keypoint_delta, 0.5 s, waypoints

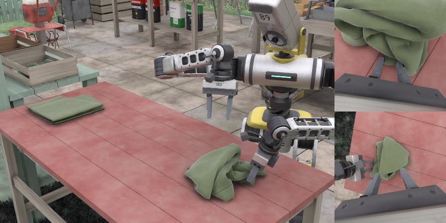R 156 583 1279, -6 97 -25, -94 2 33, 54. L 267 778 1207, -31 94 17, 49 0 87, 34. Base. Camera 1609, -1 40 92, 100 3 0

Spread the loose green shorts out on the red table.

R500500500 L490489508544510514507510460 B500500500
